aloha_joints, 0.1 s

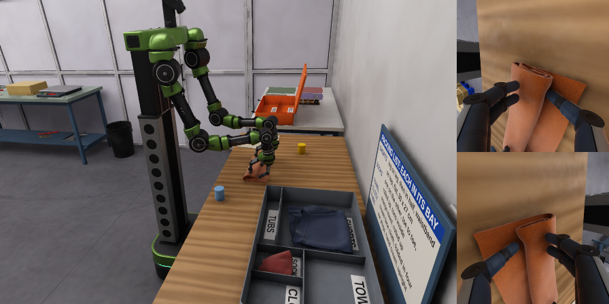R joints -15 12 85 -2 -88 -160, 476 -97 39, -51 6 -86, -85 8 51, 42, tips 0 -31 146, 12 27 147, -12 29 147. L joints -15 14 83 -3 -88 -159, 483 89 39, -51 -6 -86, 86 8 -51, 43, tips 0 31 145, 12 -29 146, -12 -29 146. Torso joints 678. Base. Camera 684 -1526 849, -22 88 -42, 97 22 -5
[-0.266, 0.241, 1.449, -0.046, -1.533, -2.781, 0.34, 0.000, 0.031, 0.145, 0.012, -0.029, 0.146, -0.012, -0.029, 0.146, -0.253, 0.217, 1.482, -0.043, -1.544, -2.790, 0.33, 0.000, -0.031, 0.146, 0.012, 0.027, 0.147, -0.012, 0.029, 0.147, 0.678, 0.000, 0.000, 0.000]

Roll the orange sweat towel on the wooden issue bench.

[-0.294, 0.147, 1.586, -0.112, -1.415, -2.753, 0.34, 0.000, 0.031, 0.146, 0.012, -0.030, 0.146, -0.012, -0.030, 0.146, -0.282, 0.120, 1.620, -0.109, -1.416, -2.761, 0.34, 0.000, -0.031, 0.145, 0.012, 0.030, 0.146, -0.012, 0.030, 0.146, 0.678, 0.000, 0.000, 0.000]
